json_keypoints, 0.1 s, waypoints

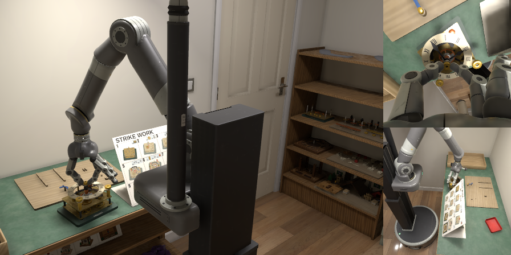R 482 189 138, 0 0 -100, -47 -88 0, 12, tips 0 -20 175, 30 114 166, 0 16 178, -30 114 166. Base. Camera -746 699 842, 71 -61 -35, -65 -76 3
{"arm": {"points": [481.5, 188.9, 257.6, 489.7, 203.1, 137.6, 474.4, 174.5, 137.6], "thumb": [0.0, -19.7, 175.3], "index": [30.3, 113.8, 166.2], "middle": [0.0, 16.0, 177.7], "ring": [-30.3, 113.9, 165.5]}, "base": [0.0, 0.0, 0.000]}

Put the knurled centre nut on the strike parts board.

{"arm": {"points": [482.8, 187.8, 258.3, 482.1, 197.8, 138.3, 484.8, 178.0, 138.3], "thumb": [0.0, -10.3, 171.6], "index": [30.3, 108.8, 170.2], "middle": [0.0, 2.6, 172.3], "ring": [-30.3, 103.9, 172.2]}, "base": [0.0, 0.0, 0.001]}
